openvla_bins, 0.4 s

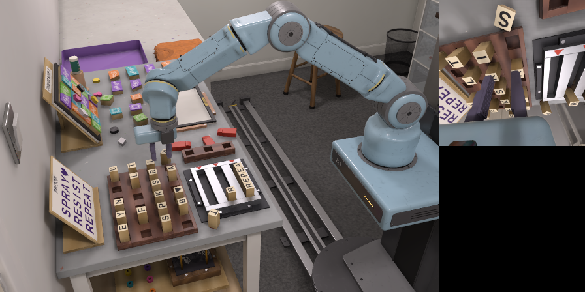R -140 20 1225, 0 82 57, 96 -16 23, 28. Base. Camera 794, -3 -81 -58

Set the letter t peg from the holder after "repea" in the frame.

76 131 133 127 128 131 99 128 128 128
